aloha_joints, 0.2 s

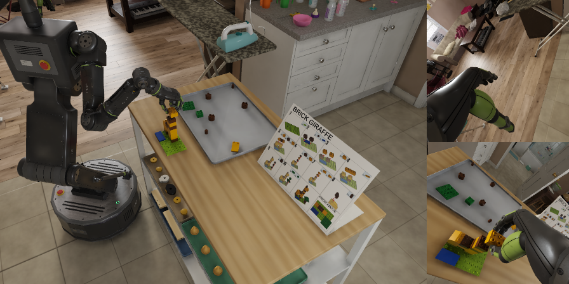R joints -45 9 113 122 69 -97 -14, -57 -576 187, 0 -2 -100, 61 -79 1, 26, tips 14 27 124, 24 68 125, 6 68 125, -10 42 56, -22 42 51. L joints 74 59 -42 122 69 -102 50, 442 260 335, 0 0 -100, -100 0 0, 96, tips 15 12 123, 21 -106 124, 4 -106 125, -13 -107 122, -28 -104 102. Torso joints 443. Base. Camera -1135 -978 1070, 71 14 -69, 20 -98 0
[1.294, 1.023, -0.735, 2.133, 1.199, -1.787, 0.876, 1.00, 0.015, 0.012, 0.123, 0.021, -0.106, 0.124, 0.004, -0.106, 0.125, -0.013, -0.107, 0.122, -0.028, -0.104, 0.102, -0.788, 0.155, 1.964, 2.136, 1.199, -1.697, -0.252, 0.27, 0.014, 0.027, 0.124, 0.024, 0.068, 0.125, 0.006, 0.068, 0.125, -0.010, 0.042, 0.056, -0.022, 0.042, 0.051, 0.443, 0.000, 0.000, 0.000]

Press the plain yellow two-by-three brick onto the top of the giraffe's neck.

[1.294, 1.023, -0.735, 2.132, 1.200, -1.786, 0.876, 1.00, 0.015, 0.012, 0.123, 0.021, -0.106, 0.124, 0.004, -0.106, 0.125, -0.013, -0.107, 0.122, -0.028, -0.104, 0.102, -0.769, 0.121, 1.946, 2.148, 1.194, -1.685, -0.274, 0.11, 0.017, 0.056, 0.113, 0.021, 0.053, 0.121, 0.005, 0.053, 0.120, -0.011, 0.042, 0.056, -0.022, 0.042, 0.051, 0.443, 0.000, 0.000, 0.000]
